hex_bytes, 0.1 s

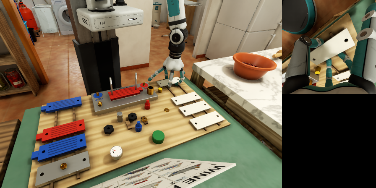R 179 454 680, 0 100 0, 38 0 -93, 60, tips 0 -37 146, 112 -36 130, 22 31 146, -23 31 146, -113 -36 129. Base. Camera 481, 2 63 78, 100 -3 0

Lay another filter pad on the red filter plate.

800800800800800800B9B8008327EA7DB8038217E67E77F38197E680182180D820800800800
